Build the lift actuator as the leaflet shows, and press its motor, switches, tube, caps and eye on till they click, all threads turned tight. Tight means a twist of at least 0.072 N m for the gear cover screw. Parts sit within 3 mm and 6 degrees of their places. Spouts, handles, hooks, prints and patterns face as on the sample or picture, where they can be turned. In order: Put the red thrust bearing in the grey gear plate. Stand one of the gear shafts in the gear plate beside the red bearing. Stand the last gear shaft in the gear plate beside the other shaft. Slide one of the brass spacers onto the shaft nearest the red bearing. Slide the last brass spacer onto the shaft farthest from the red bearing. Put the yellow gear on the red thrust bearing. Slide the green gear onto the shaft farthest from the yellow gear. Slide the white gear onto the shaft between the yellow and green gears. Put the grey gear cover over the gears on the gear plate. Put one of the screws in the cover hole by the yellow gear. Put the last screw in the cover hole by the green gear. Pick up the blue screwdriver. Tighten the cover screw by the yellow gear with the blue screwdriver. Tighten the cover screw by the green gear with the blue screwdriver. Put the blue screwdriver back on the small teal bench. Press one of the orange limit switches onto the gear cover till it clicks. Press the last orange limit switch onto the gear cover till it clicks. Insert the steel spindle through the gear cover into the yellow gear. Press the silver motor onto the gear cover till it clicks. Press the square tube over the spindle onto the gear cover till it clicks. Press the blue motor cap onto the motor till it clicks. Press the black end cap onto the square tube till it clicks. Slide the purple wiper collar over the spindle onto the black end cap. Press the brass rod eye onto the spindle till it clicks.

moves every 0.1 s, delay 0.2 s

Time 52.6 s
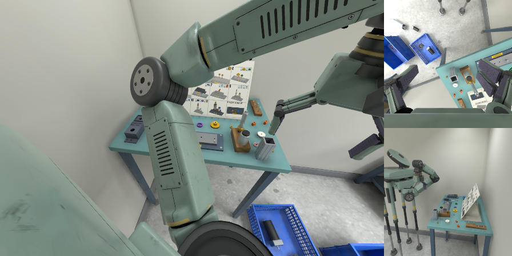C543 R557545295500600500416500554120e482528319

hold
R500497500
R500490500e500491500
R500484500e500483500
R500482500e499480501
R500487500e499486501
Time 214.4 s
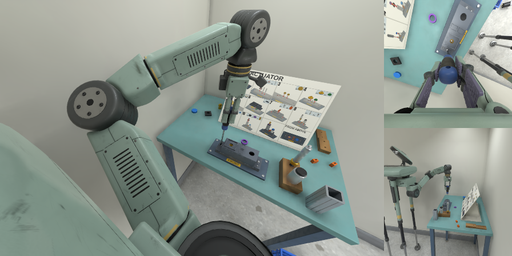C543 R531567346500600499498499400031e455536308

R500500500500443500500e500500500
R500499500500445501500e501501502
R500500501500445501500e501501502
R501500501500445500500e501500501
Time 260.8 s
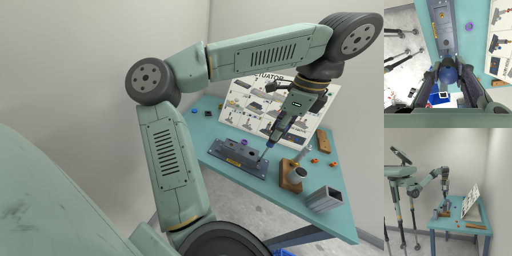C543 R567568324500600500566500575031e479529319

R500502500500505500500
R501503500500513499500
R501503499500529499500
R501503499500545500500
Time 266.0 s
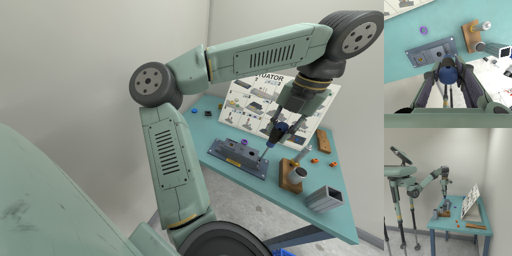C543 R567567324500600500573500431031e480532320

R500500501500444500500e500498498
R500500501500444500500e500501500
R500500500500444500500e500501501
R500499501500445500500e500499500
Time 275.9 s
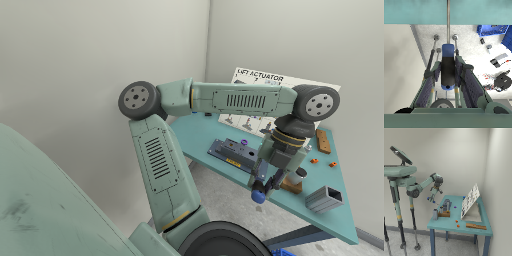C543 R547589292481593469585500447031e470542321

R489463516502500499500
R480479529504500497500e480507491
R473500540506499497500e471517490
R470512545507499497500e466510482
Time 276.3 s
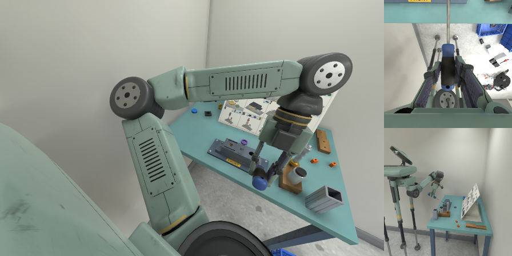C543 R544576297482594471585499447031e468538319

R469515546508499497500e466506478
R470516544508500496500e469503476
R470517546507500496500e472504477
R470516546507500496500e476498475
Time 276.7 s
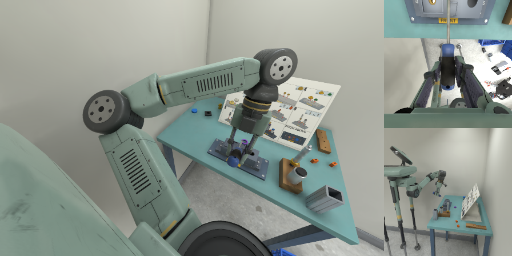C543 R532580315488597480586500448031e455543312

R470516545508500496500e479504480
R470516546508499496500e480513485
R471517545507499496500e484515489
R471519545508499496500e486506485
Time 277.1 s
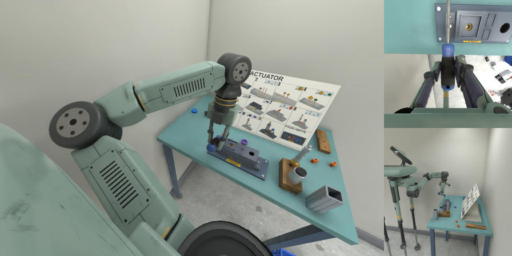C543 R520587334494599489586499448031e445545303

R473521540508500497500e488505487
R481526528e490511493
R489533517503500499500
R496531507
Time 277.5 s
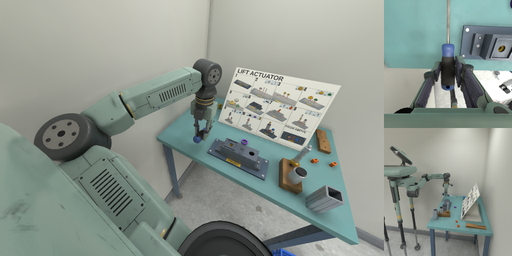C543 R508595351499600498586500449031e439549298

R499523502
R501512500
hold
R500500500
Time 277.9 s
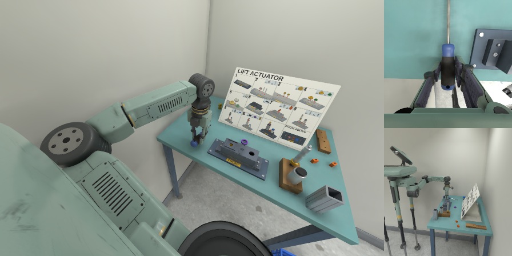C543 R506606354500600499586500449031e437555298

hold
hold
hold
R500508500
R500514500
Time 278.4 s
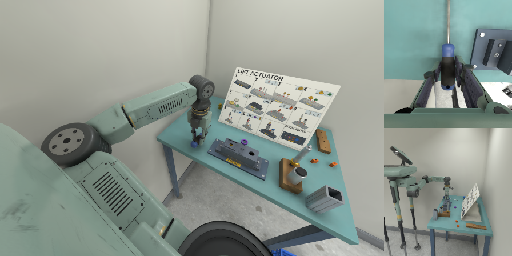C543 R507607354500600500586500449031e436555298

R501512500
hold
hold
hold
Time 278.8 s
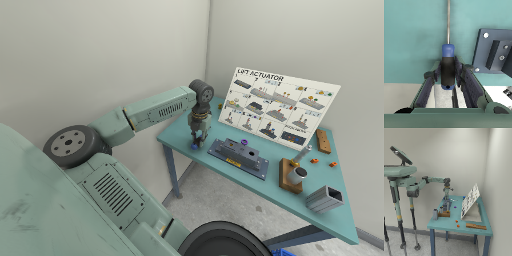C543 R507611354500600500586500449031e436557298

R499501500
R499504500
R499506500
R500506500
R500506500
R500506500
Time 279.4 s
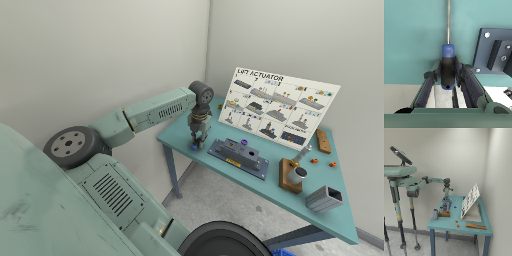C543 R507612354500600500586500449031e436558298

R500507500
R500500500
hold
R500500500500500500500
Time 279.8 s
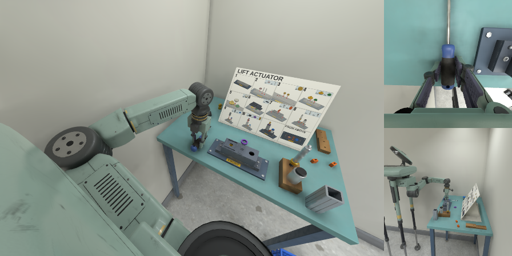C543 R507613354500600500586500449031e436558299

hold
hold
hold
R500500500500500500512
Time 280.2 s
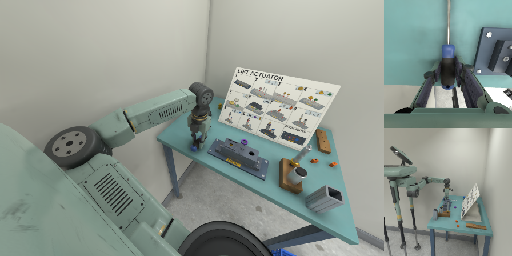C543 R506613354500600500586500449031e436558298

hold
hold
hold
hold
hold
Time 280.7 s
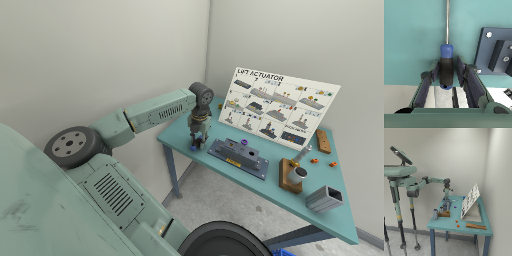C543 R506613354500600500586500449043e436558298

R500488500
R501475500
R503460500
R508453499
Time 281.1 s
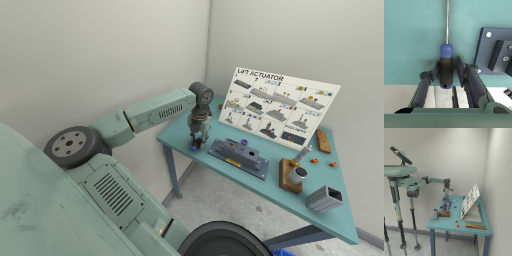C543 R506611354500600500586500449043e436557298

R521458496499498500500
R537469493499495500500
R549485490500493500500
R554498489500492500500
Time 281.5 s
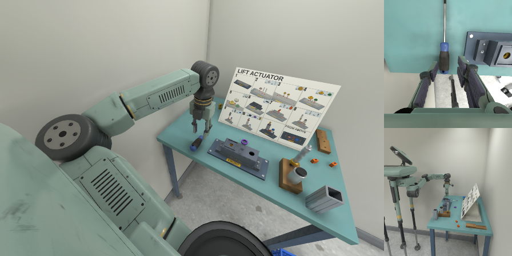C543 R511594353500600500587500450043e440548299

R555506489500492500500
R556507489500492500500e535493527
R556507488500492500500e536506532
R554507489500492499500e537508530
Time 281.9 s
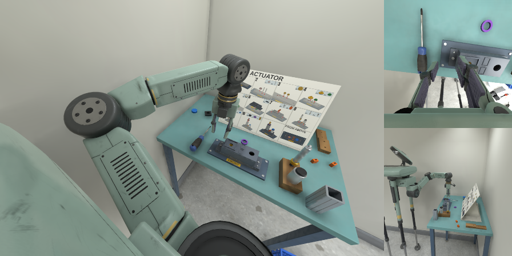C543 R532591349500600500592500460043e452541309

R555507489500492499500e542501526
R554507489500492500500e543503524
R556506488500492499500e547510525
R555508489500492499500e547508521
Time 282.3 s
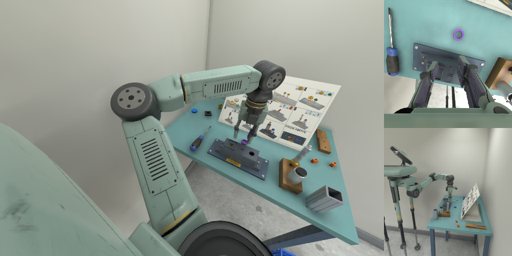C543 R555594344500600499596500471043e468542320

R555507489501493500500e549501515
R555506489501493500500
R556507489500492499500
R555507489500492499500
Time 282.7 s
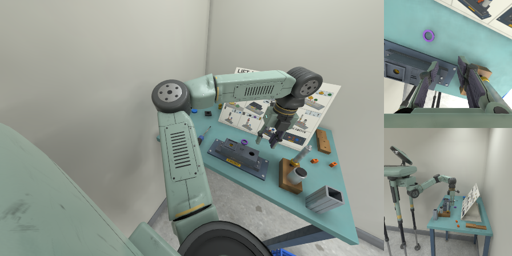C543 R578597339499600500598501482043e489544329

R556507489501492499500
R556506489501492499500
R555506489500492499500
R551506490500493499500
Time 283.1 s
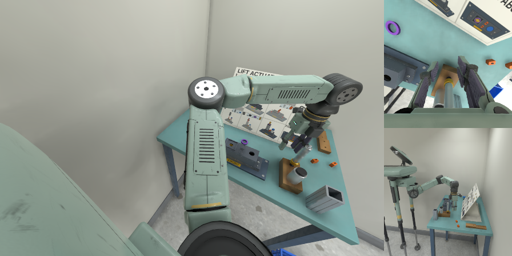C543 R601599334499600499600501493043e511544331

R546506491501494499500
R540507493501494499500
R525511496
R513514498500498500500
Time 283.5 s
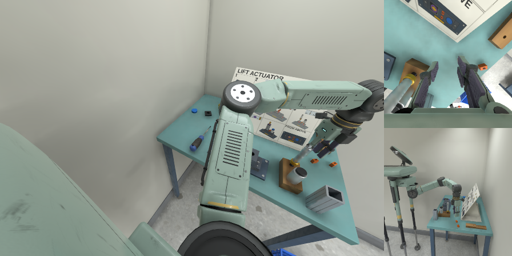C543 R623602330500600499600500504043e533545328

R504510500
hold
hold
hold
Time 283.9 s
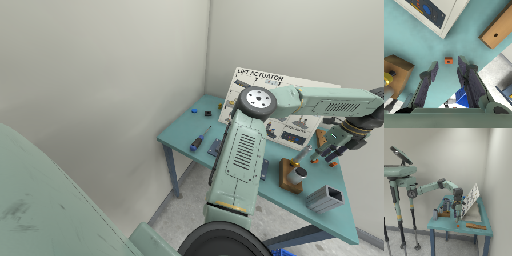C543 R630606328499600499600501508043e540548326

hold
hold
R500500500
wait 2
R500507501500501500491
R500513502
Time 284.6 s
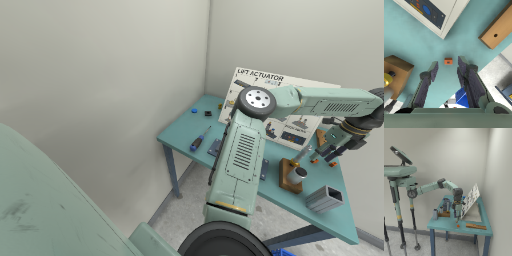C543 R630606328500600500600500508043e540548327

R500515501
R500513500
R500508500
hold
